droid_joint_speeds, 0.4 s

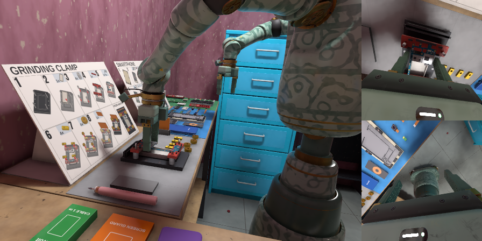R joints 99 14 -115 93 -109 78 -125, 446 -44 149, 0 0 -100, 0 -100 0, 110. L joints 59 86 -92 97 -117 63 31, 315 526 48, -1 2 -100, 55 -84 -2, 62. Torso joints 388. Base. Camera -208 950 310, 67 -70 -27, -71 -70 7

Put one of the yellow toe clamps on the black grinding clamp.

[0.00, 0.00, 0.00, 0.00, 0.00, 0.00, 0.00, 0.00, 0.09, 0.07, 0.10, 0.24, -0.14, 0.26, 0.08, 0.43, 0.000, 0.000, 0.000, 0.000]
